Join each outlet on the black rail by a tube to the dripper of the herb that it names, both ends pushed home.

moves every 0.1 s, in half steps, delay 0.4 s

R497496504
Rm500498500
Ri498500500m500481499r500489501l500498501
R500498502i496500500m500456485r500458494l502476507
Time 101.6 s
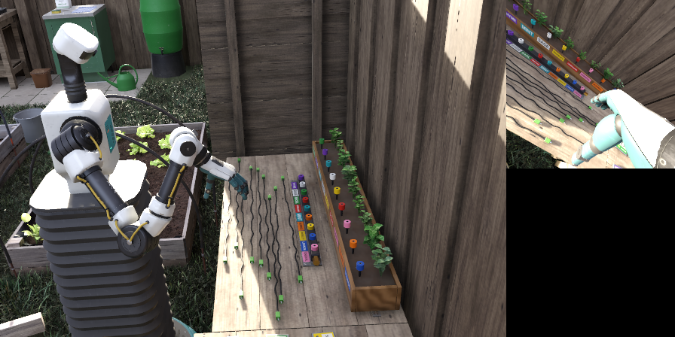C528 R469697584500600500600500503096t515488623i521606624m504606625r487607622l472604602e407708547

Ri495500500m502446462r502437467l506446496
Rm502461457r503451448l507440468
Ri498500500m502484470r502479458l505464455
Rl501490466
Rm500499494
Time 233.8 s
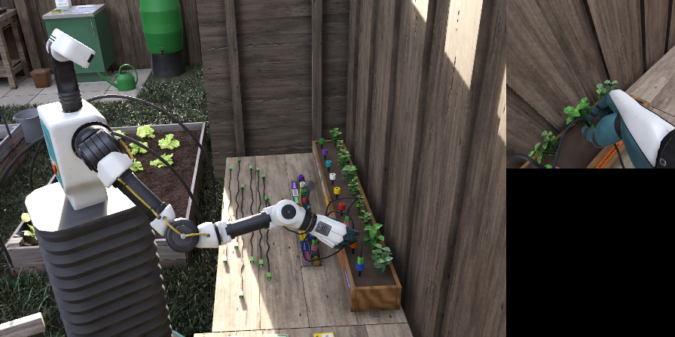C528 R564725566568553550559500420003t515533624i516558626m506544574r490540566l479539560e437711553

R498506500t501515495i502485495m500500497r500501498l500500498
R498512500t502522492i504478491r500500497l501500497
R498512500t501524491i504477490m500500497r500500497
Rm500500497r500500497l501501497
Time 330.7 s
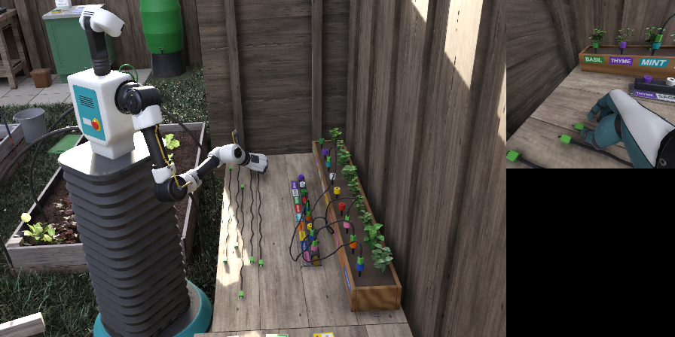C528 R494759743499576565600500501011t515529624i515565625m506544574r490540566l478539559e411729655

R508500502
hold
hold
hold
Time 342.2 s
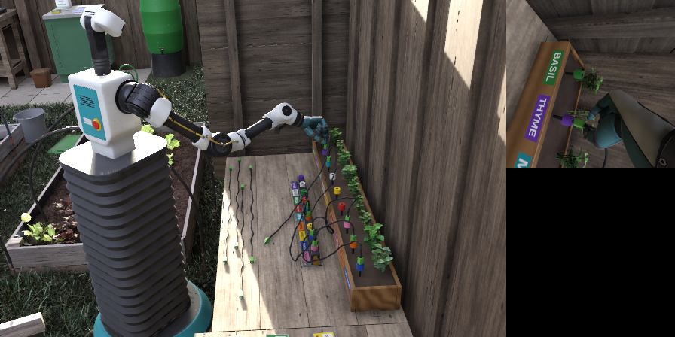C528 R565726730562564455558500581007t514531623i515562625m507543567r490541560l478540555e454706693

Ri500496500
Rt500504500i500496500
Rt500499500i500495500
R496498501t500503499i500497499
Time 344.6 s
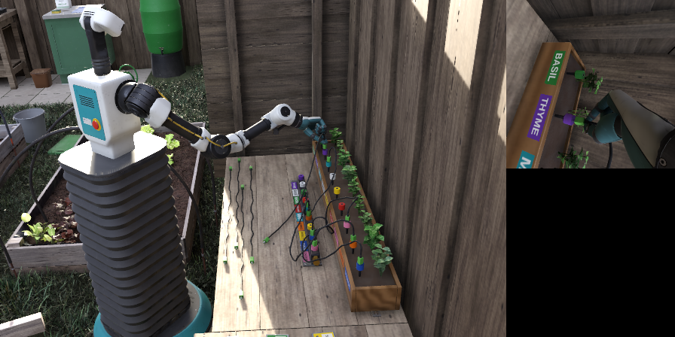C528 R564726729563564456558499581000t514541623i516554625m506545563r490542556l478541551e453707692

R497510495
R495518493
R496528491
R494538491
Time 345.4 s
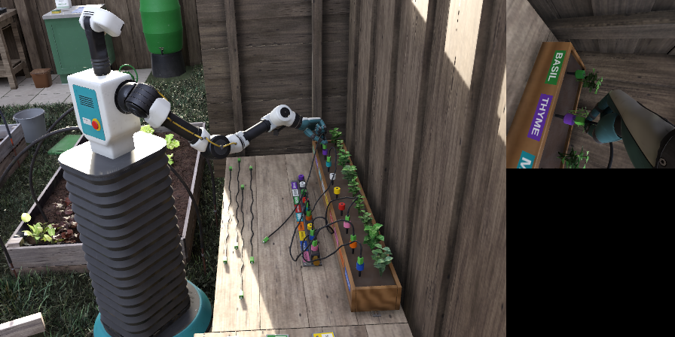C528 R564726729564563456558497581000t513542623i516554625m506545563r490542556l478541551e453708691

hold
hold
hold
hold
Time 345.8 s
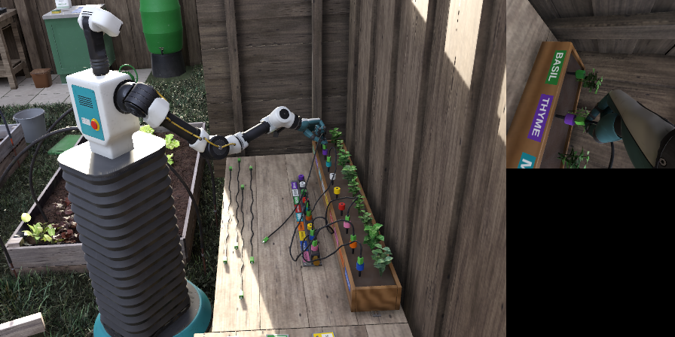C528 R564727729565562457558496582000t513543623i516555625m506545563r490542556l478541551e453708691

R494554489
hold
hold
hold
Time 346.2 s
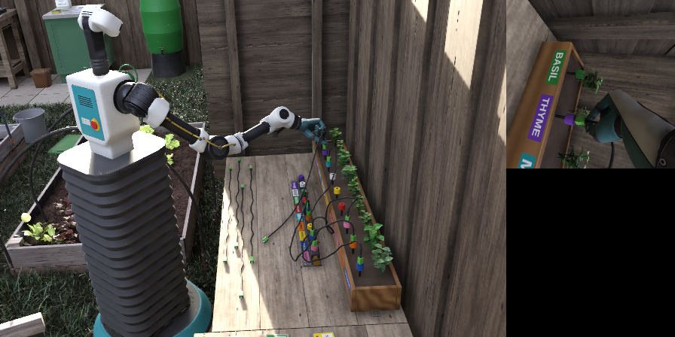C528 R564727729565562457558496582000t513543623i516555625m506545563r490542556l478541551e453708691

hold
hold
hold
hold
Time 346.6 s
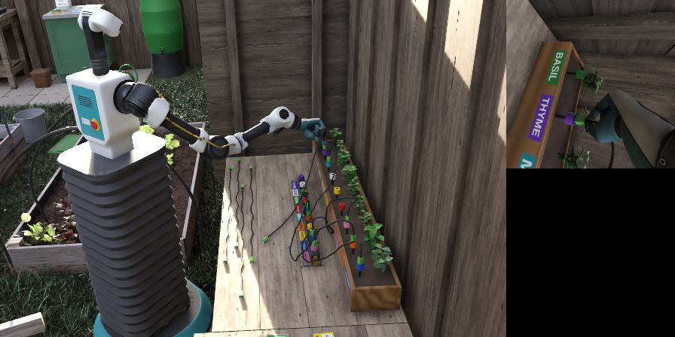C528 R564727729566562457558496582000t513543623i516555625m506545563r490542556l478541551e453708690

hold
hold
hold
R496554489
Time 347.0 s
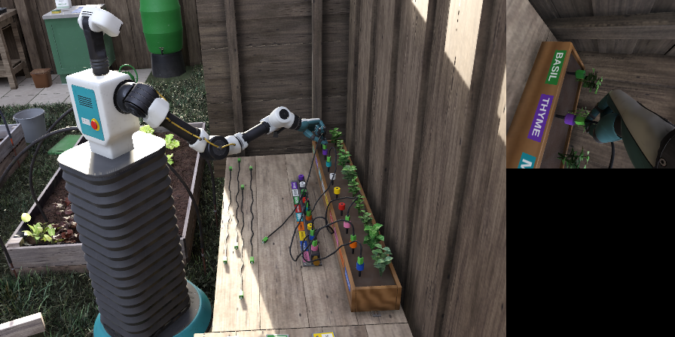C528 R564727729566562457558496582000t513543623i516555625m506545563r490542556l478541551e453708690

R497552487
hold
R497550485
hold
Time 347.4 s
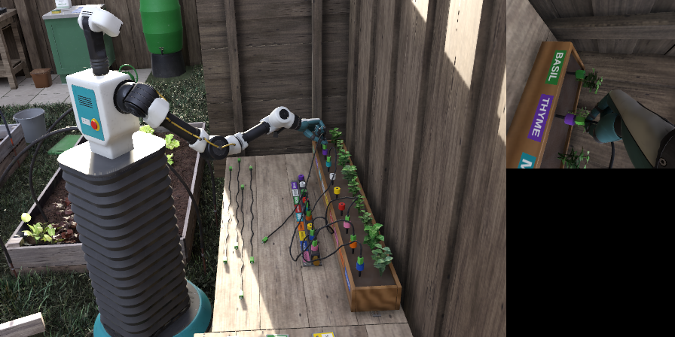C528 R564727729566562457558496582000t513543623i516555625m506545563r490542556l478541551e453708690

R496544489
hold
hold
hold
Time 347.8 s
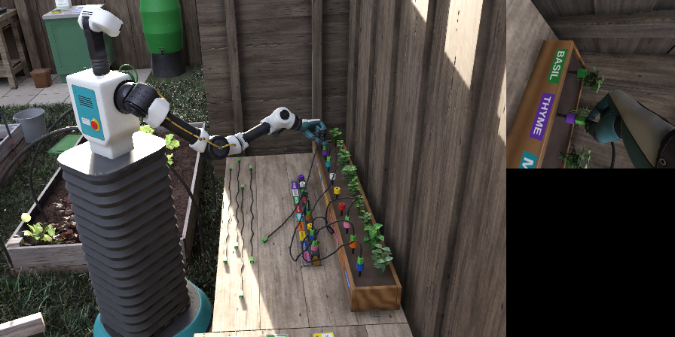C528 R565728728565563457558496582000t513543623i516554625m506545563r490542556l478541551e453708690

hold
hold
hold
hold
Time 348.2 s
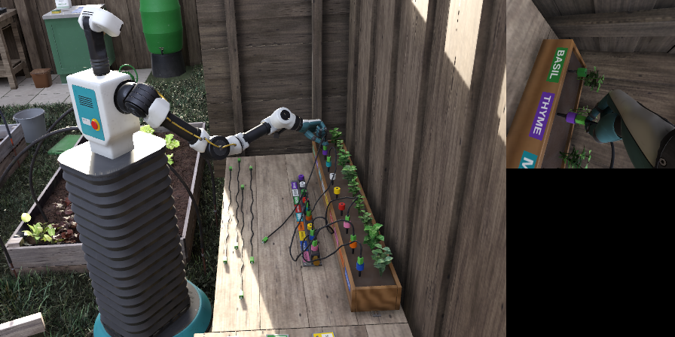C528 R565728728565563457558496582000t513543623i516554625m506545563r490542556l478541551e453708690

hold
R492526498
R491510502
R491500504
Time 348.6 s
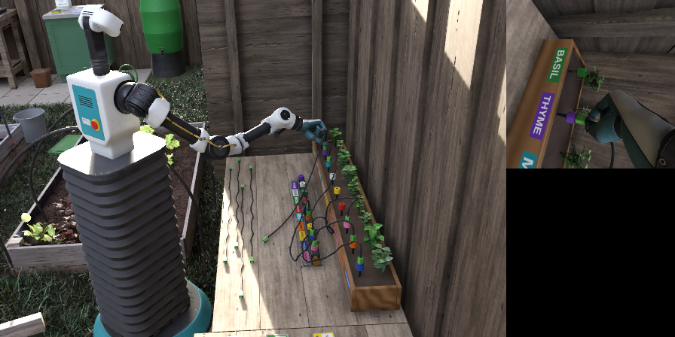C528 R565728728565563457558496582000t513543623i516554625m506545563r490542556l478541551e453708690

R491492506
R491484506
R491478504498500502500
hold
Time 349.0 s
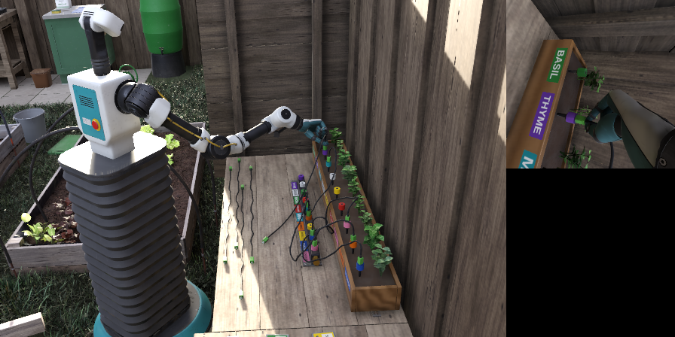C528 R565727728563564456558498581000t513542623i516554625m506545563r490542556l478541551e453708691

hold
hold
R496490501r500501500l500501500
R498496500t501509496i502488495m500500502r500500501l500500501
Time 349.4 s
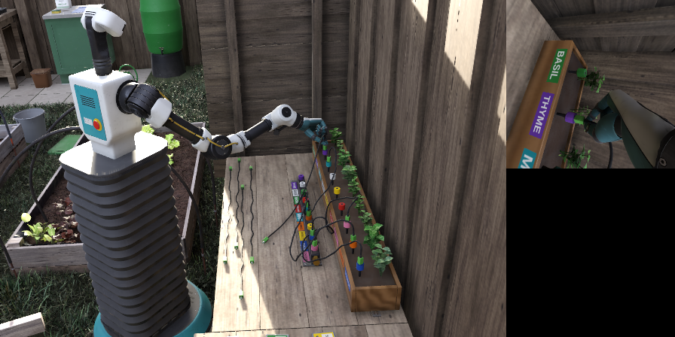C528 R564727728562565455559501581000t515542623i516554625m506545563r490542556l478541551e453707691

Rt501496500i500501499m500497504r500499506l500499503
R493494503t500488501i499510500m500499509l501498507
R481490514t500487502i498512501r500499508l501498506
R464486525t500490501i499511501r500499505
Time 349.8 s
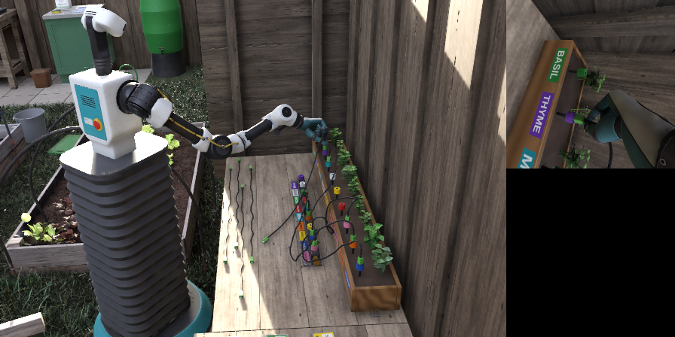C528 R564727728562564455558500581000t515542623i516553625m506545564r490542556l478542551e453707691

R446472536t500496500i499504500m500500502l500500502
R432456541m500500502
R428438534500502500500i500499500
R432428514502508500500
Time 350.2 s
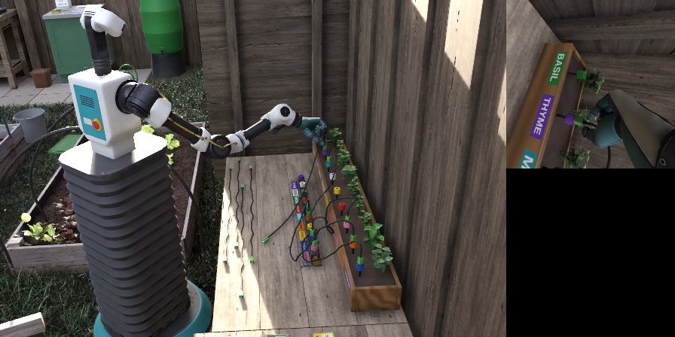C528 R561726731562564455558500581010t515529625i515565625m506544572r490540565l479539558e452708692

R435450478506518501500
R437484448507528504500
R443512429507536504500
R450522426509538504500
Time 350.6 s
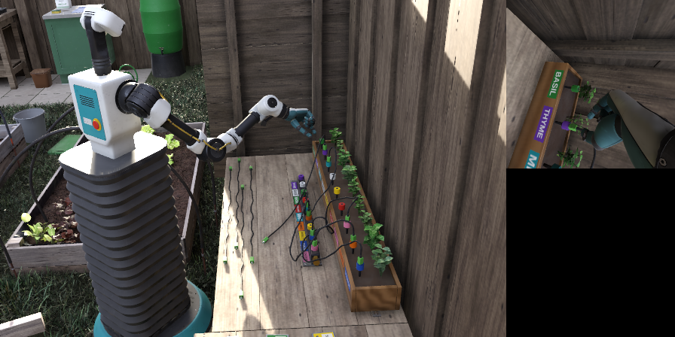C528 R548715737561564454560500580011t515529624i515565625m506544574r490540566l478539559e447712695

R450528424509538504500
R450526426509536504500
R452526427509536504500
R455524431507534504500
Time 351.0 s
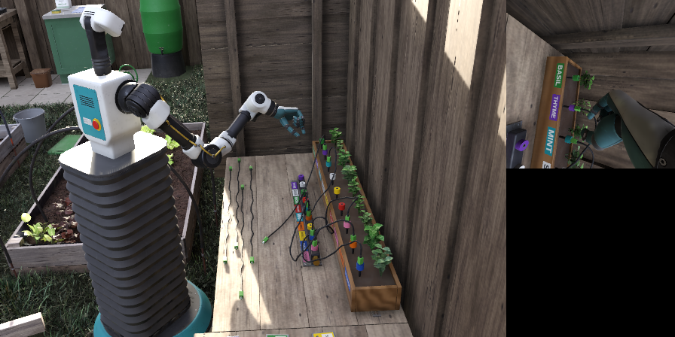C528 R536716725549569446576497565011t515528624i515565625m506544574r490540566l478539559e442717688

R463520443505528503500
R473512462504520503500
R486504481
hold
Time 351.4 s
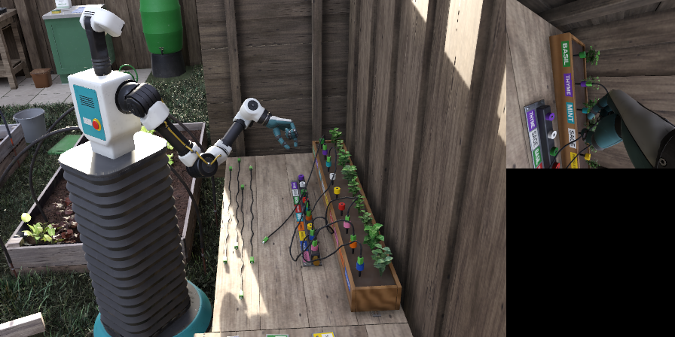C528 R526722710533574441590495544011t515528624i515565625m506544574r490540566l478539559e439721677

hold
hold
hold
hold
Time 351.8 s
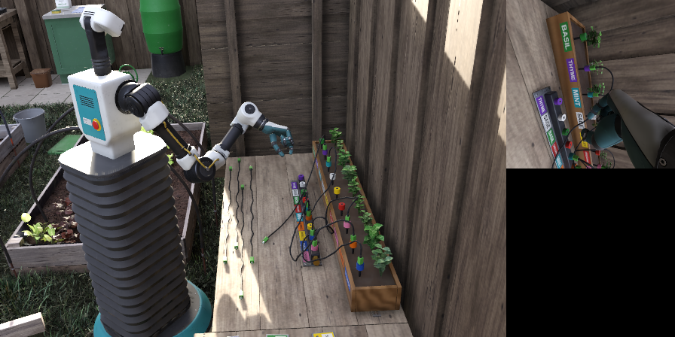C528 R522724704527575440593495536011t515528624i515565625m506544574r490540566l478539559e438721672

R498498502
hold
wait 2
B500500496
B500500484
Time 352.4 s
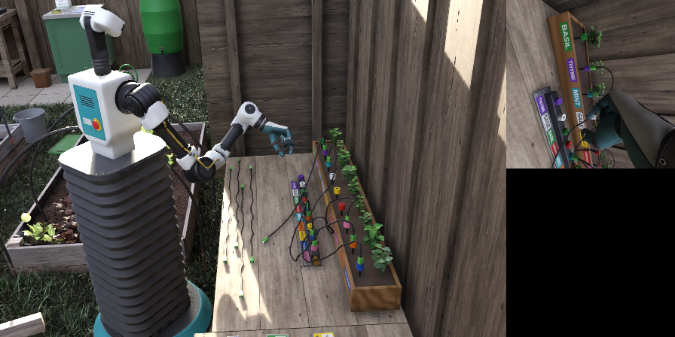C528 R523724704527575440593496536011t515528624i515565625m506544574r490540566l478539559e438721673

B501500467
R498496500 B501500451
B500500440
B500500432
R496496499 B501500431
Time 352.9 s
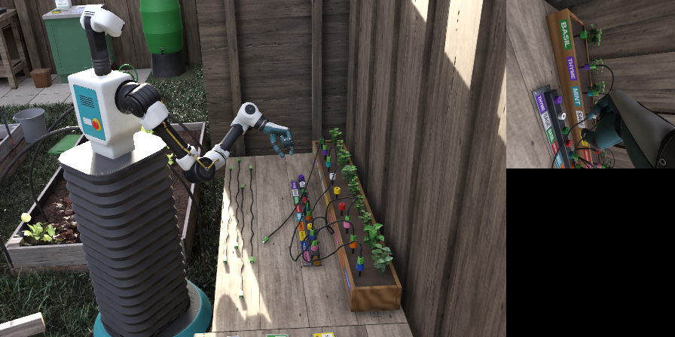C528 R523724700525575439594496533011t515528624i515565625m506544574r490540566l478539559e436721669

B501500435
B500500444
B500500457
B500500473
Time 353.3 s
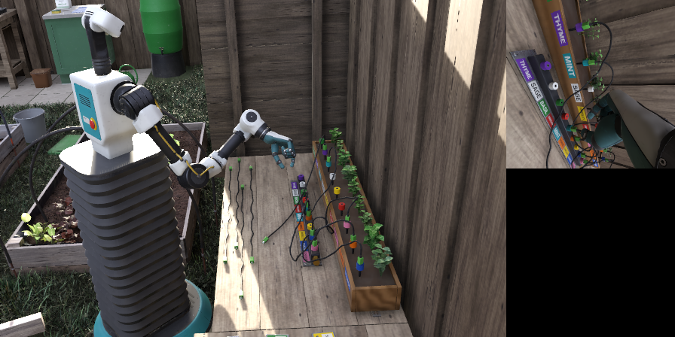C528 R520724670514575436599496516011t515528624i515565625m506544574r490540566l478539559e430721655

hold
hold
hold
hold
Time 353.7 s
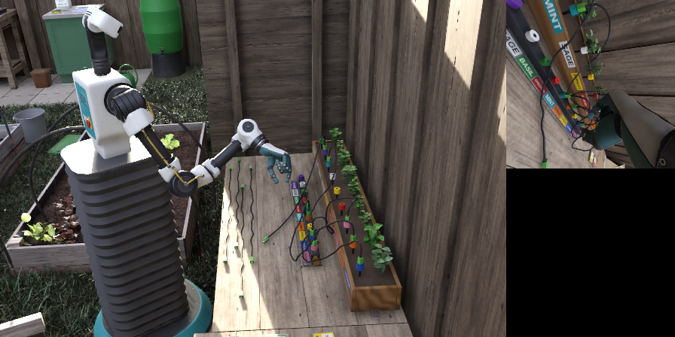C528 R514724646504575434600496501011t515528624i515565625m506544574r490540566l478539559e423721646

hold
R492504488502508500500
R485512472504516499500
R479522453508526500500
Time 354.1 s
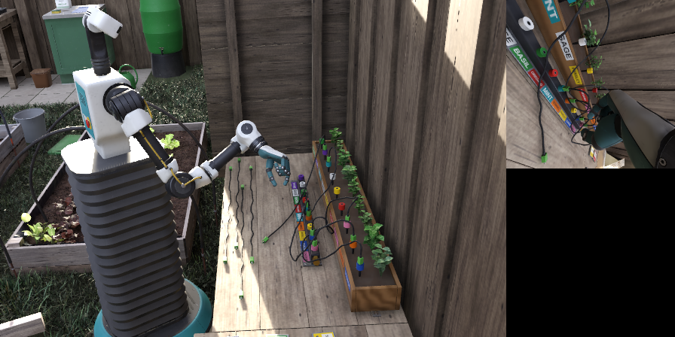C528 R513724645503575434600496500011t515528624i515565625m506544574r490540566l478539559e423721646

R475528442510534500500
R473530435510540500500
R471532435510540500500
R471532435511540498500
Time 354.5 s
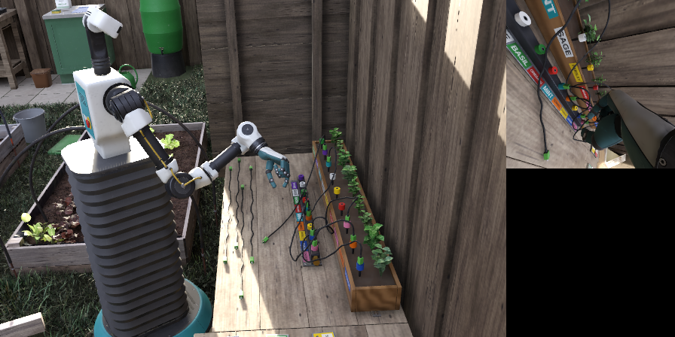C528 R512726641499577436600495492011t515528624i515565625m506544574r490540566l478539559e422720641

R471536435510538500500
R471552435510534500500
R471566443508528500500
R476566458504516499500
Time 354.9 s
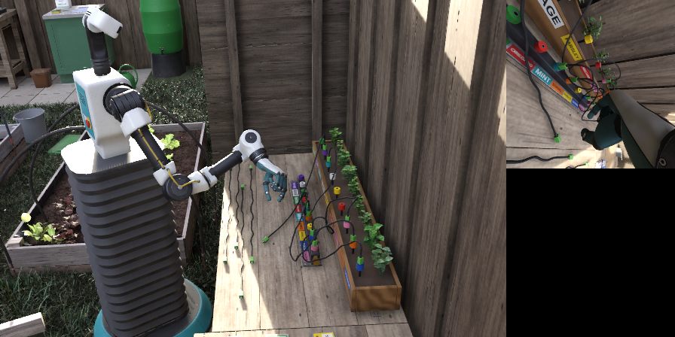C528 R506734628482581444594497466011t515528624i515565625m506544574r490540566l478539559e421717630

R484552476502508500500
R491526492
R496508501500500500500
R499498504
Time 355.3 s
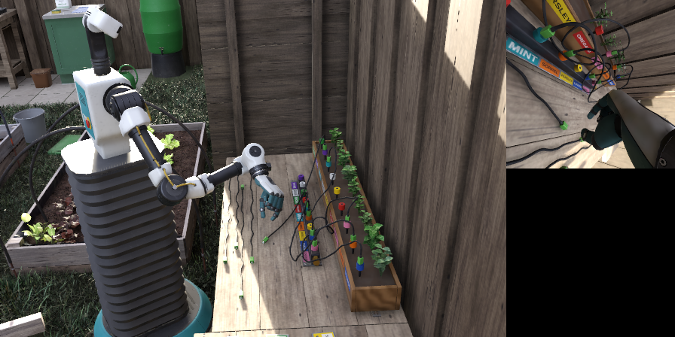C528 R500746615471585455584500445011t515528624i515565625m506544574r490540566l478539559e418713621

hold
hold
R500510502500498500500
R501524504500496500500
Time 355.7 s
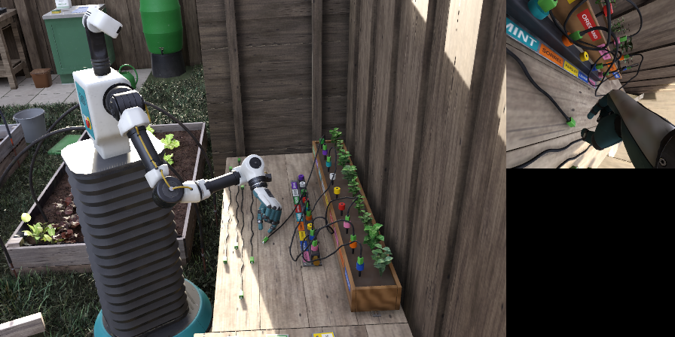C528 R498751613470585456583500444011t515528624i515565625m506544574r490540566l478539559e416714621

R499538506
R499540506500496500500
R498534502
R498524500
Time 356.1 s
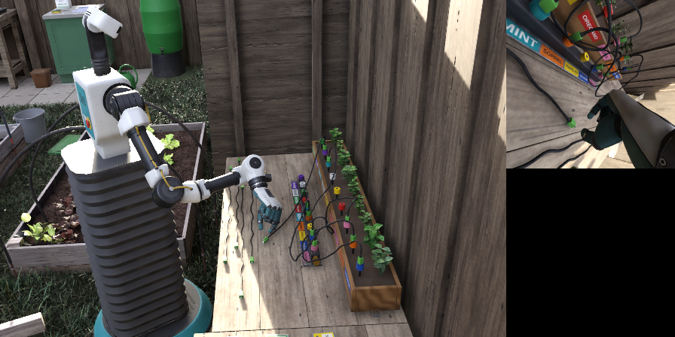C528 R499753614471585456583500445011t515528624i515565625m506544574r490540566l478539559e416715622

R498512500
hold
hold
hold
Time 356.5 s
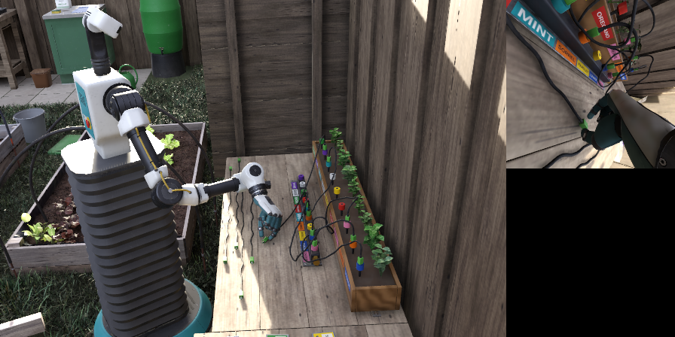C528 R499761614471585455585501447011t515528624i515565625m506544574r490540566l478539559e414717625

hold
R498496500t500504500i500495500
R496496497
Rt500504500i500495500
Rt500503500i501495500
Rt500504500i501494500
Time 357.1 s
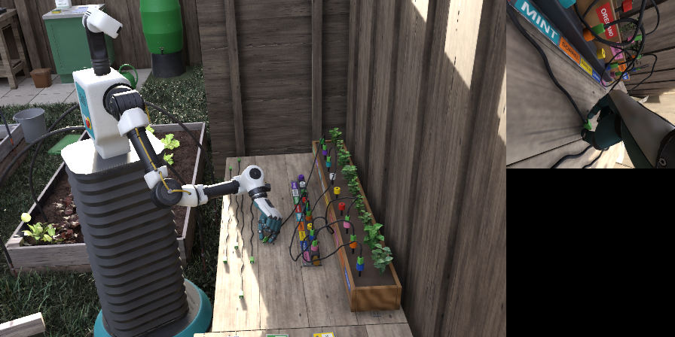C528 R498762614471585455585500447010t515529624i515564625m506544574r490540566l478539559e414718625

Rt500504499i501495498
Rt501514495i502486494m500500497r500500498l501500498
R498494502t503524490i504477489r500500497
R500476502t503527488i505476488m500500497r500500497l501500497
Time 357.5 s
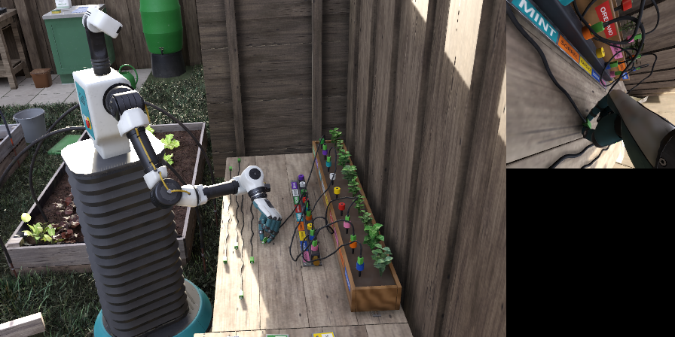C528 R498762613472585455585500447004t515532624i516559626m506544574r490540566l478539559e414717625

R501454506i505475488m500500497r500500497
R507428518500500498500m500500497r500500497l500500498
R514412530503502496500m500500497r500500497l500500498
R522412552510504490500m500500497r500500497l500501498
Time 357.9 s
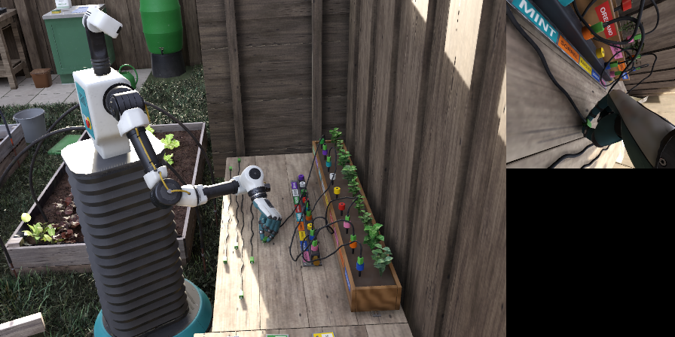C528 R498761613471585455585500447001t515535624i516557625m506544571r490540563l479540557e414717624

R527424569517506485500
R528442579523508478500t503525489m500500497r500501497l500501498
R528456581525508477500
R526462581526508475500m500500497l500501498
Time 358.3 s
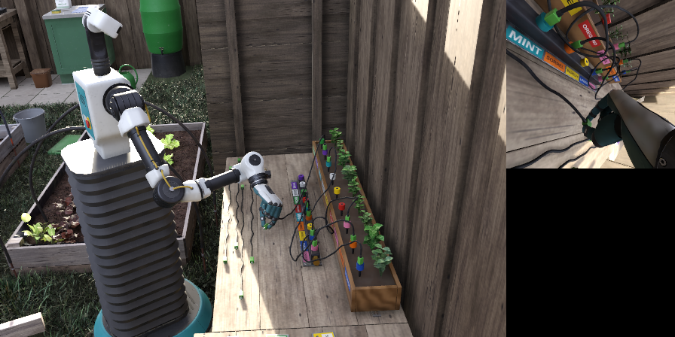C528 R501745619474587458584499446000t515535623i516557625m507544568r490540560l479540554e419714623

R526464581526508475500
R527466579528510473500m500501498r500501499
R527470579528508473500
R527472579528508475500
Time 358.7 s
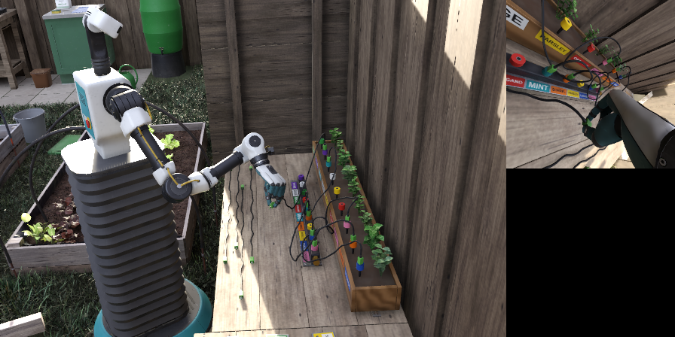C528 R507736636487596475581496441001t515535623i516557625m507544565r490541557l478541552e424716632

R526478581528508475500r500502499
R526482581526510475500
R526486581526508473500
R524490581526508473500
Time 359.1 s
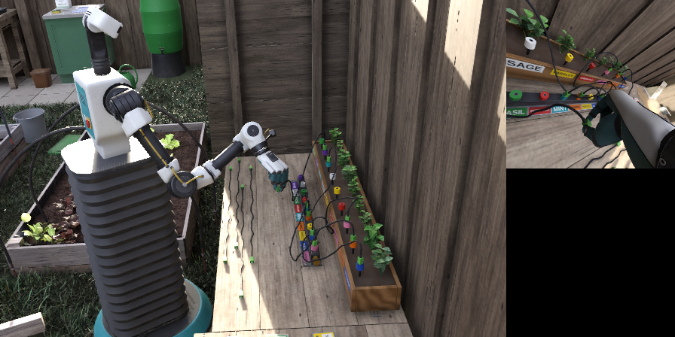C528 R514730653504600494576493435001t515535623i516557625m507545563r490542556l478542551e426719643

R525496579528508473500
R524498581528508473500
R524502581528508475500
R524504581528508475500
